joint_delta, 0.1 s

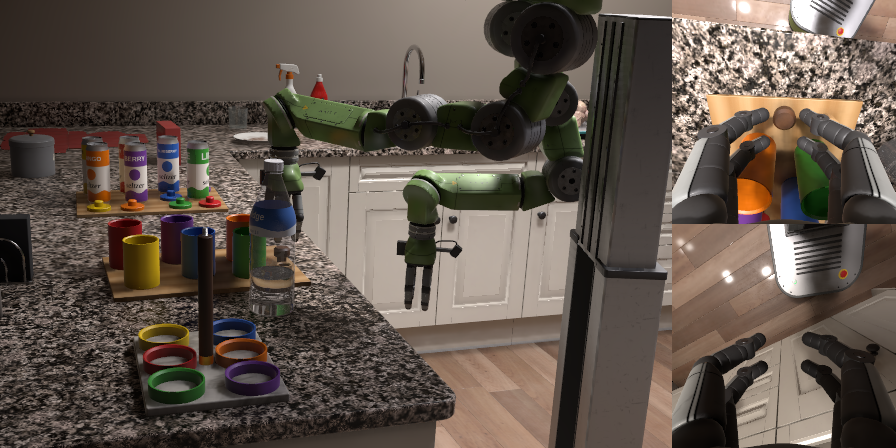R joints 0 -31 1 118 146 107 63, 246 -200 809, 0 0 -100, 12 99 0, 40, tips 18 -28 147, 18 28 146, -18 28 146, -18 -28 146. L joints -32 23 53 19 38 -116 3, 543 -89 986, 0 1 -100, -39 92 1, 33, tips 19 24 147, 18 -24 147, -18 -24 147, -18 24 147. Torso joints 827. Base. Camera 388 1614 1471, 3 -96 -26, -100 -3 3

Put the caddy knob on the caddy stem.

R500500500500500500500501t500500500i500500500m500500500r500500500 L500495498503495509506500i500500500m500500500r500500500
